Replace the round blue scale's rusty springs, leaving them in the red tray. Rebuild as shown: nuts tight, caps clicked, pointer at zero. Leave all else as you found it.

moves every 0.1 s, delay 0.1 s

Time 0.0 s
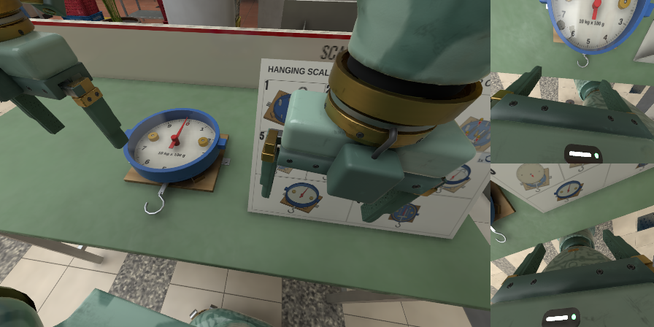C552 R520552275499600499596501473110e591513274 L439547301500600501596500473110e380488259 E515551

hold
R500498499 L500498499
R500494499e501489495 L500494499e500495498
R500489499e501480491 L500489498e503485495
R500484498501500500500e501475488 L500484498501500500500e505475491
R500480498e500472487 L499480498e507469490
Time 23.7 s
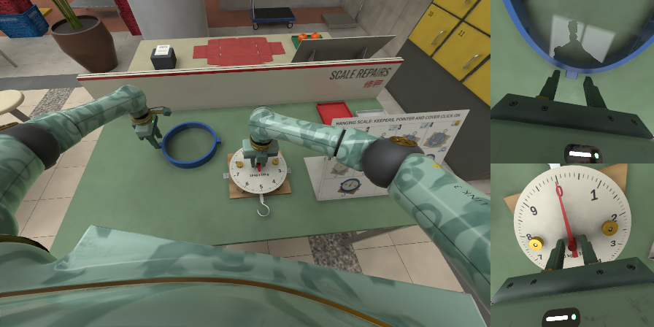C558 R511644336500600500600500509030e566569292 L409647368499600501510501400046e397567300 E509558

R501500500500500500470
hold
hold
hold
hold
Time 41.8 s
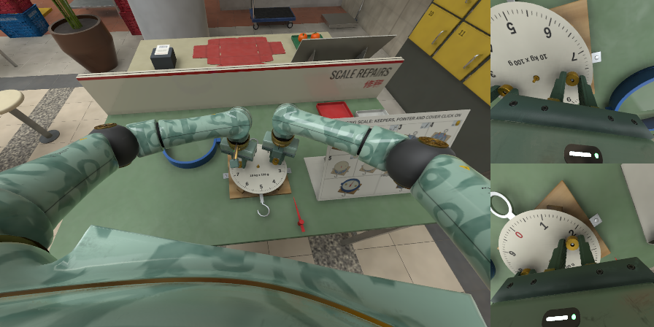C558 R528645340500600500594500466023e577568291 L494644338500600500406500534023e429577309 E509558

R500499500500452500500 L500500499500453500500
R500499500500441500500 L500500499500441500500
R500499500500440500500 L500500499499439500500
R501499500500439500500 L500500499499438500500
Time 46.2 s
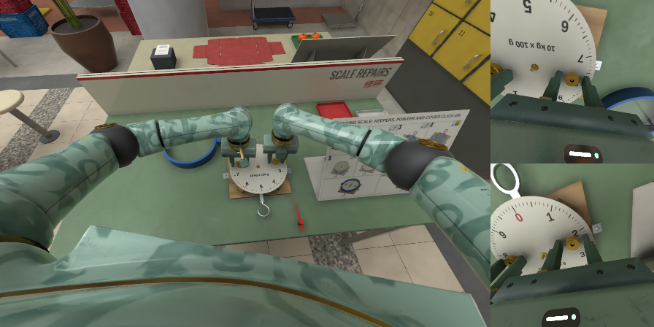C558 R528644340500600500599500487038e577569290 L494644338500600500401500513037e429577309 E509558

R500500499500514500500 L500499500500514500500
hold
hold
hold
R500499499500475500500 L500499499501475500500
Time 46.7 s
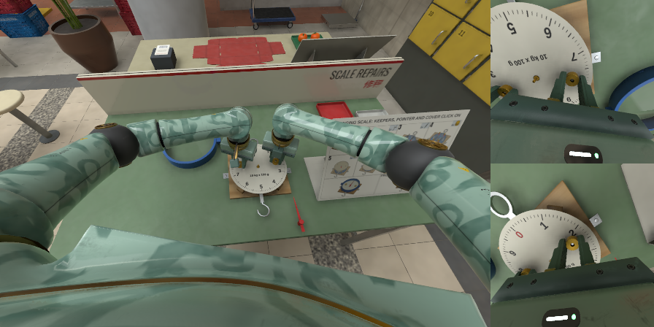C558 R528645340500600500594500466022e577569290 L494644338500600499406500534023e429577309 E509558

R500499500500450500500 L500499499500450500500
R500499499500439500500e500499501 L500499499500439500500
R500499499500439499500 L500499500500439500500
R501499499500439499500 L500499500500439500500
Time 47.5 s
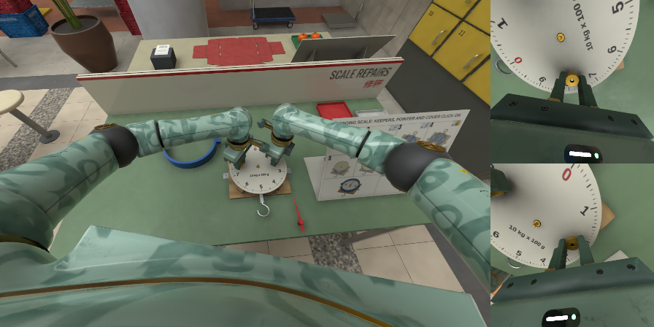C558 R528645340499600500544501590022e577570290 L494644338500600500456500410023e429577309 E509558

R502499501501439499500 L499499499499438501500
R502499501501439499500 L499499499499439501500
R502499502501439499500 L499499498499439500500
R502499502501439499500e501498501 L499499498499439500500
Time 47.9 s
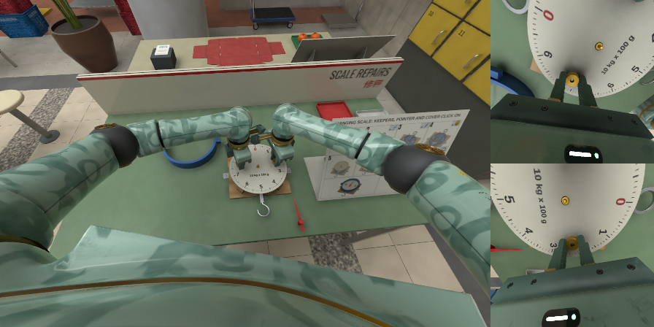C558 R528645340499600499457501590022e577571289 L494644338500600500544500410023e429577309 E509558

R502499502502439499500 L499499498499440500500
R502499503502439499500 L500500499499439500500
R501499503501440500500 L500500499499439500500
R501499503501439500500 L500500499499438500500
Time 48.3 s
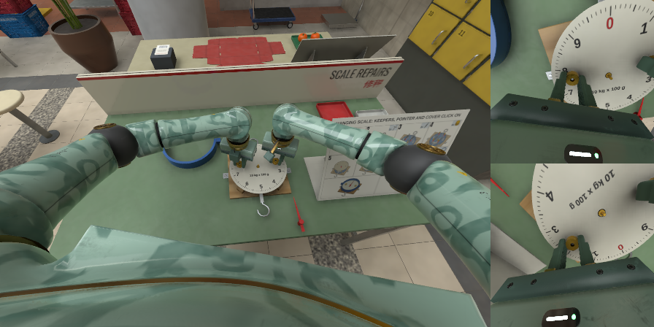C558 R528644340500600499403500523022e577571289 L494644338500600500597500477022e429577309 E509558

R501499503501443500516 L500500499499443500516
R500499503501464500500 L500500499499464500500
R499500501501486500500
L500499499500498500500
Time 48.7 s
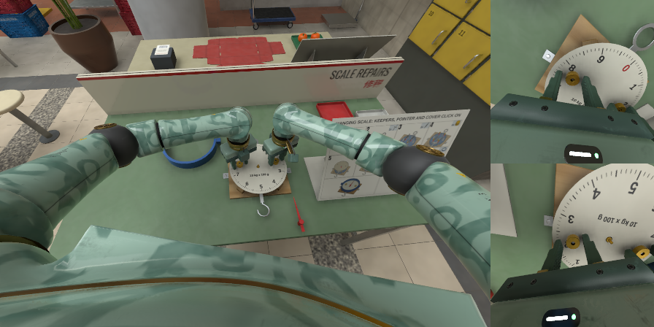C558 R528644340500600499413500450038e577572289 L494644338500600500586500550038e429577309 E509558

R501499499501504500500 L500499499500504500500
R500499500500525500500 L500499500500525500500
R500500500500548500500 L500499500500547500500
R499500500500559500500e500496502 L500499500500559500500
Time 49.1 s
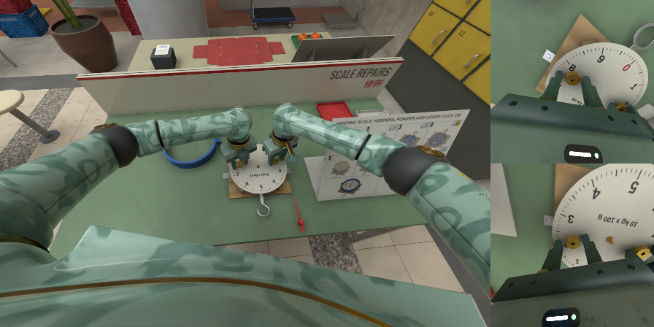C558 R528644340500600500408500461038e577572289 L494644338500600500592500539038e429577309 E509558

R500500499500561501500 L500500499500562499500
R500499500500561501500 L500500499500561499500
R500499499500561500500 L500500500501561500500
R500499500500561500500 L500499500501561500500
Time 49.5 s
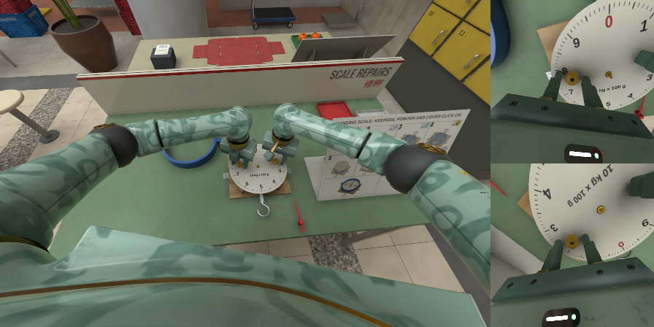C558 R528644340500600500411500546038e577571289 L494644338500600500589499454038e429577309 E509558

R500500500500561500500 L500499499501561500500
R500500499500561500500 L500500500500561500500
R500499499500561501500e500497502 L500500500500562500500
R500499500500561501500 L500499500501561500500
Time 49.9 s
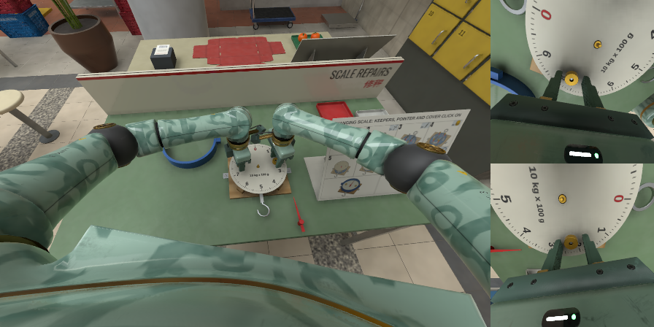C558 R528644340500600500480500598038e577571290 L494644338500600500520500402038e429577309 E509558

R500499500500561501500 L500499499501560500500
R500500499500562500500 L500500499500561500500
R500500499500561500500 L500500500500562500500
R500499499500561501500 L500500500501562500500
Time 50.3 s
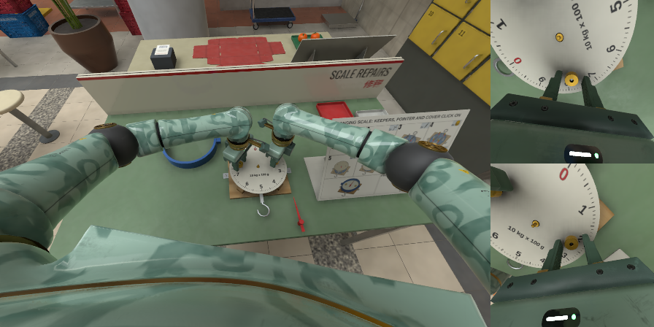C558 R528644340500600500564500577038e577570290 L494644338500600500436500423038e429576309 E509558

R500499500500561501500e501495502 L500499499501561500500
R500499500500561501500 L500499499500561500500
R500499500500557500462 L499499500500556500462
R500500499500536500500 L499500500500535499500
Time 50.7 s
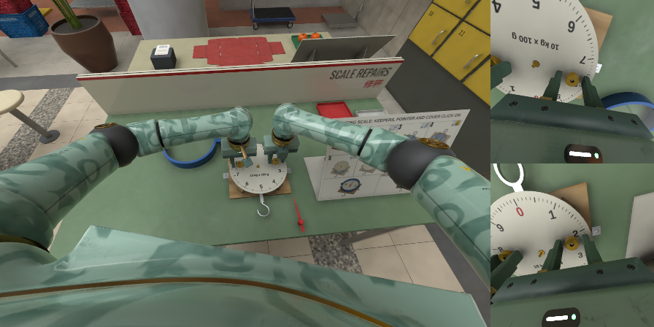C558 R528644341500600500600500497038e577569291 L494644338500600500400500503038e429576309 E509558

R500500499500514500500 L500500500500514499500
hold
R500500499500495500500 L500500499500496500500
R500500499500474500500 L500500499500475500500
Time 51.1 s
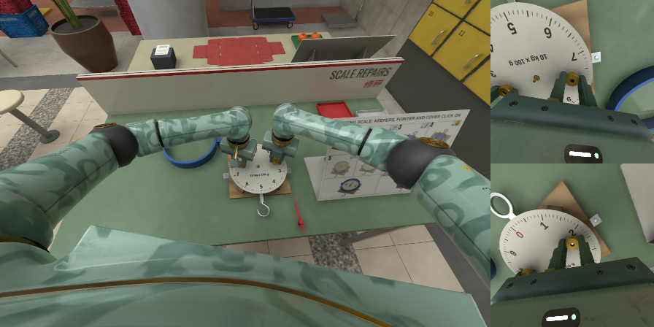C558 R528644340500600500594500465022e577568291 L494644338500600500406500534023e429576309 E509558

R500500499500453500500 L500500500500452500500
R500500499500441500500 L500500500500440500500
R500500499500439499500 L500500500500439500500
R501500499500439499500 L500500500500440500500
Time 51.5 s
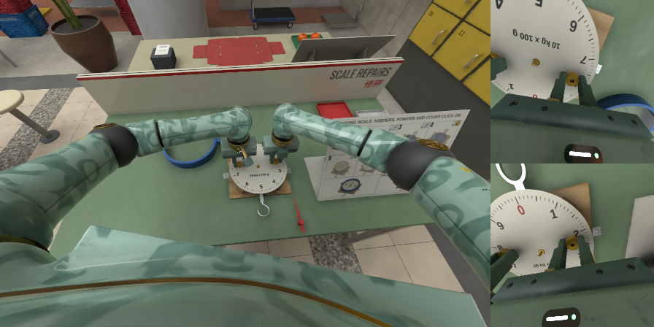C558 R528644340500600500598500522022e577569290 L494644338500600500403500477023e429576309 E509558

R501500500500439499500 L499500499499439500500
R502500500500438499500 L499500499499438500500
R502500500500438499500 L499500499499438501500
R502500500501438498500e500498501 L499500499499439501500
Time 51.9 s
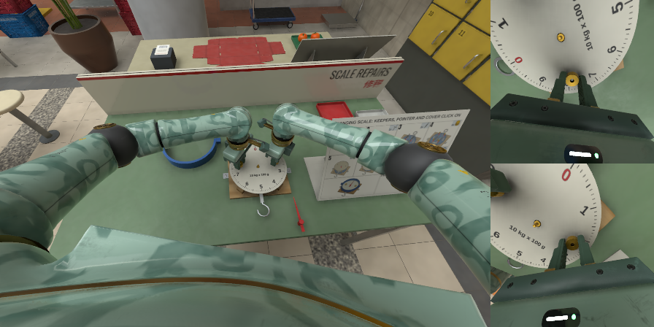C558 R528644340499600500544501590022e577571290 L494644338501600500456501410023e429577309 E509558

R502500501501439498500 L499500499499440500500
R502500501501439499500 L499500499499439500500
R502500502501439499500 L499500498499438500500
R502500502501439499500 L499500498499439500500
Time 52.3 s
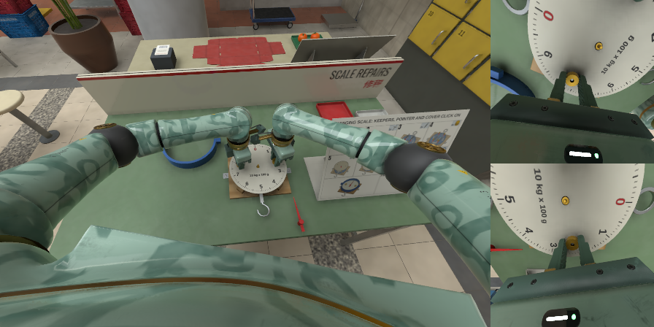C558 R528644340499600499447500585022e577571290 L494644339500600501553501415023e429577309 E509558

R502499502501439499500 L499500498498439500500
R502500503501439499500 L500500498498439500500
R501500503502438499500 L500500498499439500500
R501500503502438500500 L500500498499439500500
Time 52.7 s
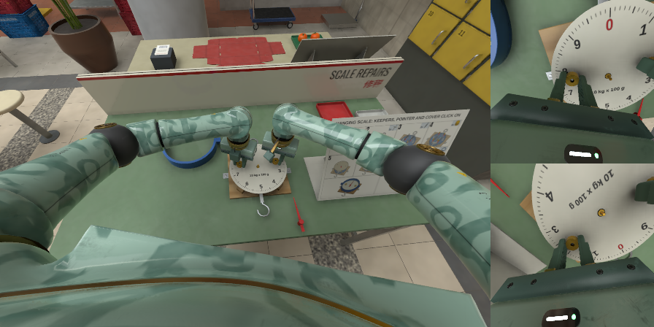C558 R528644340500600499403500524022e577571289 L494644339500600501597500477023e429577309 E509558

R501500503501443500500 L500500498499443499500
R500500503501464500500 L500500498499464499500
L500500498499486500500
R500499503501498500500
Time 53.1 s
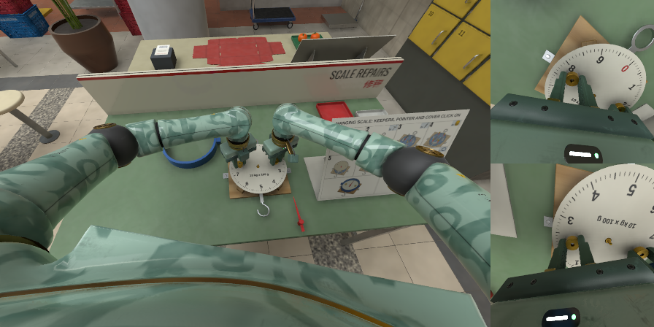C558 R528644340500600499413500450022e577572289 L494644339500600501587499550023e429577309 E509558

hold
hold
R500496502 L500496498
R500492502 L500493498
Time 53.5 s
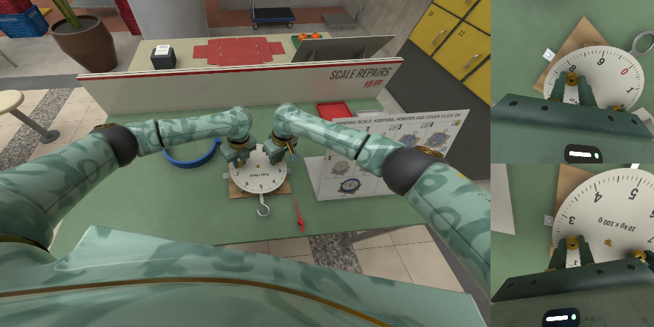C558 R528644340500600499414499448022e577572289 L494644339500600500585500553023e429577309 E509558

L500493498
R499496502 L500496498500501500500
hold
hold
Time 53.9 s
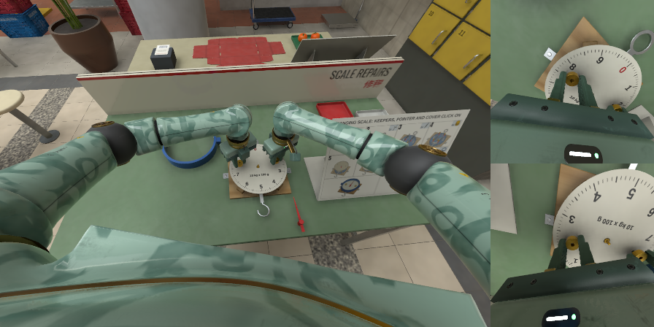C558 R528643340500600499414500448022e577571289 L494642338500600500585500552023e428576309 E509558

R499490494501509500500e510493501 L497492492500510500500
R499484486501518500500 L493486484500520500500
R500488476500526500500 L488489476500528500500
R500496471500531500500 L487497470500532500500
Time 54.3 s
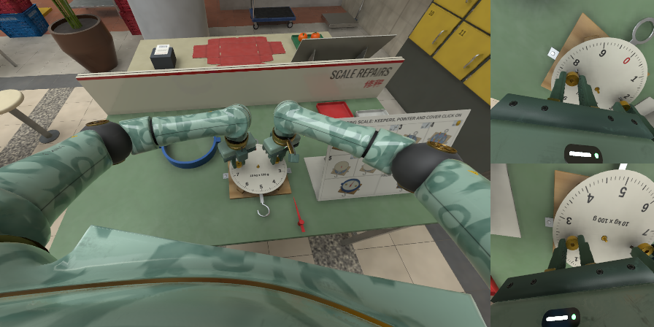C558 R528639337500600500409500459022e581569289 L492639335500600500592500540023e425574309 E509558

R500500469500533501500 L485501468500535500500
R500501470499533501500 L485502469499535500500
R500500469499534500500 L485505469499535500500
R499500469499534500500 L485509468500535500500
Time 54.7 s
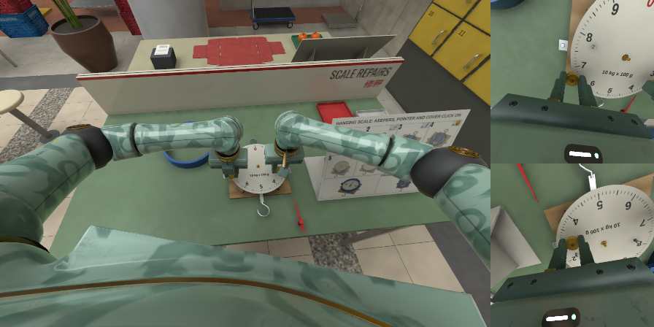C558 R528638325500600501400500504022e588569286 L486638322500600500600500492023e416575306 E509558

R499501469499533500500 L485515467500535500500
R500501469499533500500 L486521468500534501500
R501502469499533500500 L489529473500527501500
R501504470499533500500 L492534480500519500500
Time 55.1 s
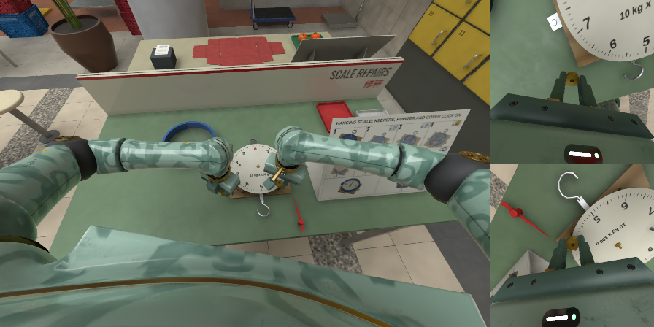C558 R528639313500600501414500551022e593570283 L480645309500600500583500444023e409579301 E509558

R502506469500533500500 L495531489500511499500
R503507469500533500500 L498522496
R504509469500533500500 L500511499500500500500
R506512469499533500500
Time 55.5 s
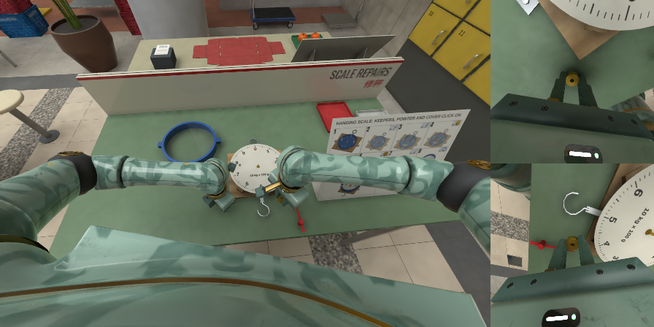C558 R528641300500600501447499585022e597572280 L478657304500600500571500429023e408584296 E509558

R506514468499533501500 L500502500
R506517469499532501500
R505524475500525500500
R504530484500517500500
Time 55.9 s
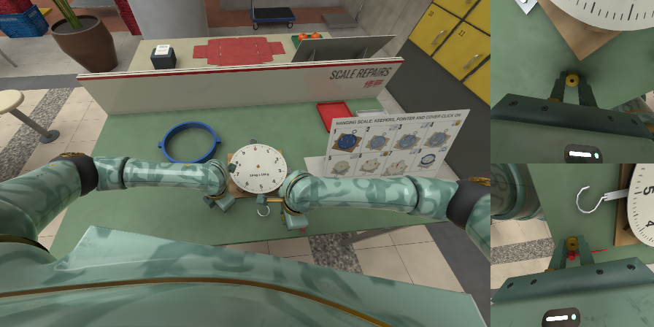C558 R531647287500600500493500600022e601577274 L478657304500600500571500430023e408584296 E509558

R502527493500509500500
R501519498
R500509500
R500503500
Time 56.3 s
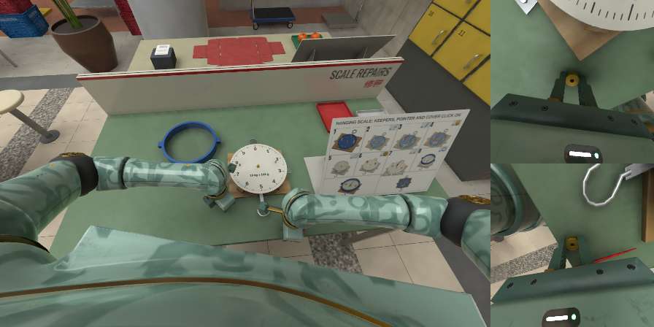C558 R532658282500600500509500600022e600583268 L478657304500600500571500430023e408584296 E509558

hold
hold
R500503500500500500516 L500502500500500500515
hold
hold
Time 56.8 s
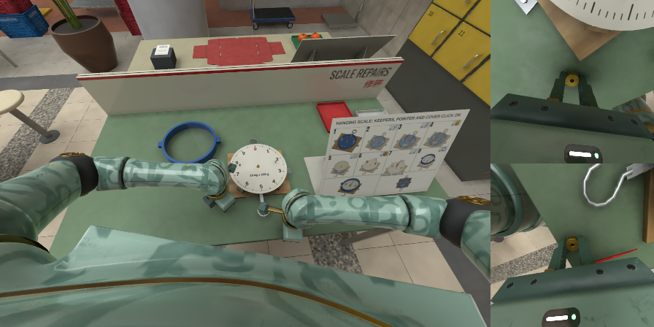C558 R532658282500600500509500600028e600583268 L478658304500600500571500429038e408584296 E509558

hold
hold
hold
R500493500 L500494500501502500500
R499480500 L501483501503506500500
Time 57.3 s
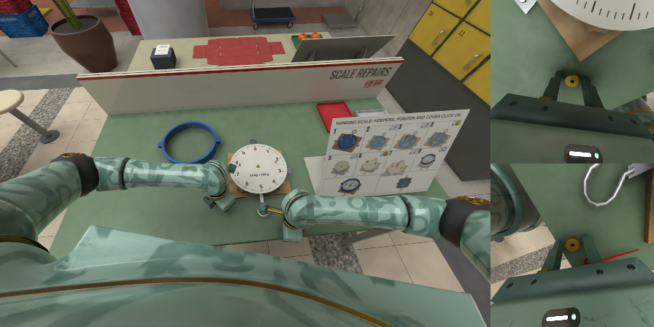C558 R532658282500600500509500600038e600583268 L478658304500600500571500429038e408584296 E509558

R499476500 L503477503507512500500
R500486500 L505480505511519501500
L507484506514524501500
L509486507515525501500
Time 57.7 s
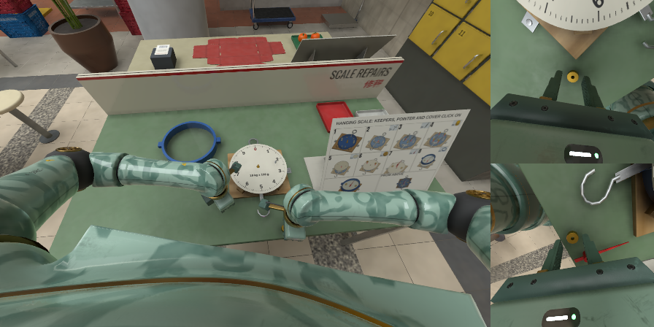C558 R532651282500600500509500600038e602580270 L479650305501599512554510416038e408582297 E509558

L509487508516525501479
L510489507516526501500
L510490506515526500500
L510490506515525500500
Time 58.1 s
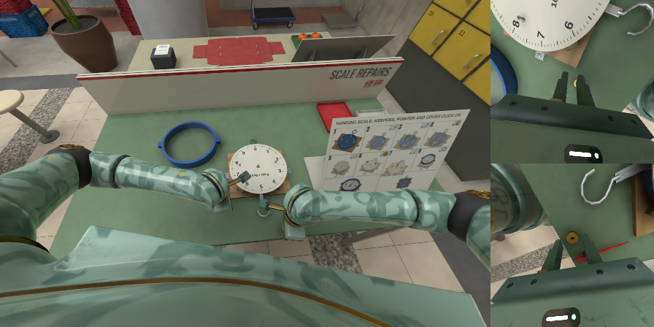C558 R532651282500600500509500600038e602580270 L483645309508594533519531407017e408581298 E509558

L509490506516525501500
L509490505516525501500
L510490505515525500500
L511489504515526500500e494486506
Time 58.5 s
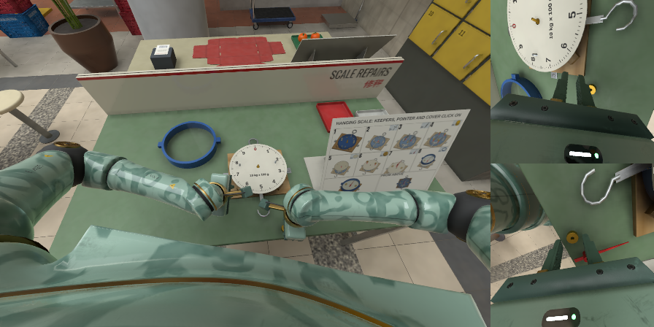C558 R532651282500600500509500600038e602580270 L488640311525584549481553418017e405578299 E509558

L510491503515526501500
L510493502515525501500
L511498501516516498500
L511504500516502493500
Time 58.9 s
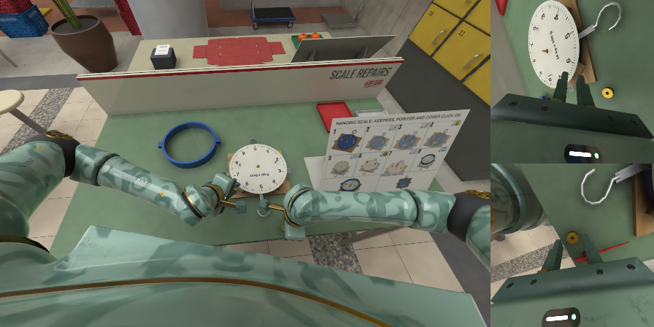C558 R532651282500600500509500600038e602580270 L492637313540574554457567440017e404574301 E509558

L510508497516493490500
L509510496517489489500
L507510496514490490500
L505507496509493493500
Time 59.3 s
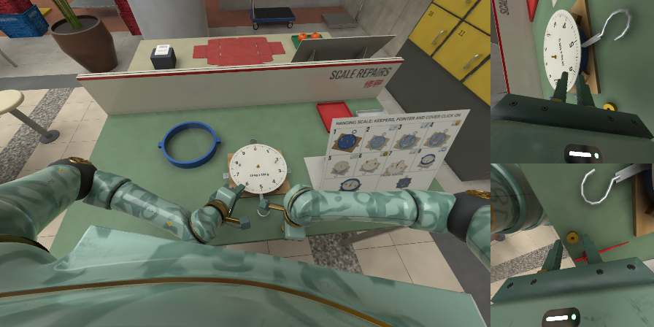C558 R532651282500600500509500600038e602580270 L496641312543554573471584455017e407586293 E509558

L502504497504497496500
hold
hold
hold
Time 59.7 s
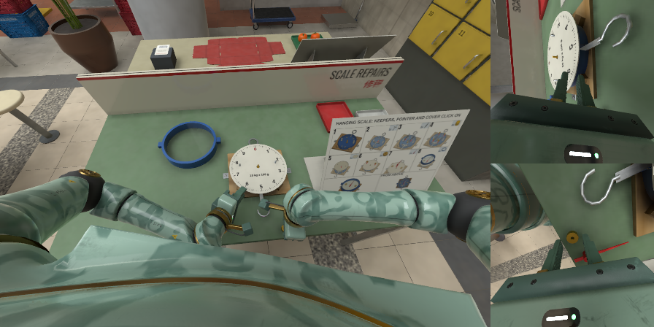C558 R532651282500600500509500600038e602580270 L497642311543547577477588459017e409591289 E509558

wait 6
L502502502506498498500e507506498
L505504503511496495500
L506505503513496493500
L505505503513496493500
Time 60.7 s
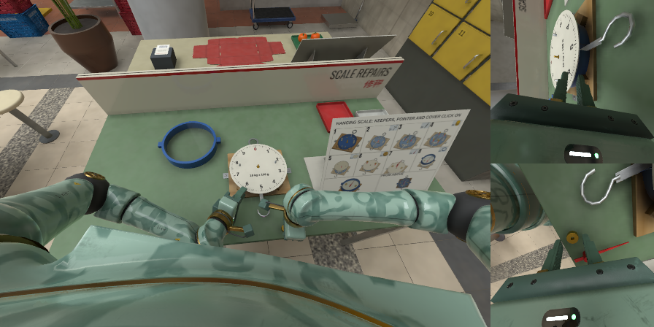C558 R532651282500600500509500600038e602580270 L498643311542540581481592465017e412593288 E509558

L505504503512497494500
L505503504511498495500
L505502506509499496500
L504501508507500497500
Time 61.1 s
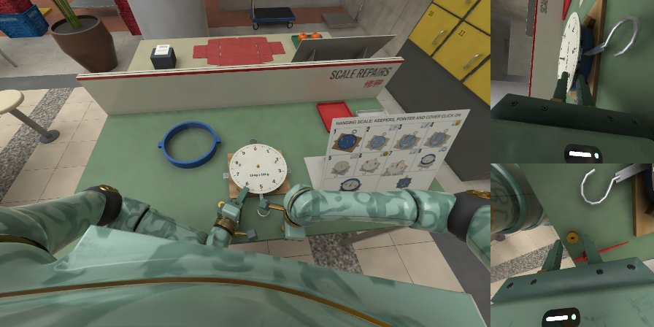C558 R532651282500600500509500600038e602580270 L500645313541521589491598481017e417599283 E509558

L502501505
L501500502501500500500
hold
L500500500500500500483
